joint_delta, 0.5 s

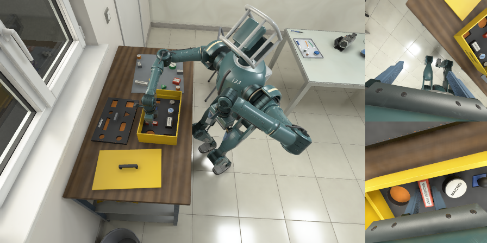R joints 88 25 -102 76 -88 77 84, 542 -131 37, 1 0 -100, -56 -83 -1, 29. L joints 133 56 -100 115 -57 103 -119, 348 231 323, 0 0 -100, 0 -100 0, 110. Torso joints 349. Base. Camera 772 586 1107, -31 -48 -82, -87 49 4

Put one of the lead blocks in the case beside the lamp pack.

R549529521547525549497500 B500500500
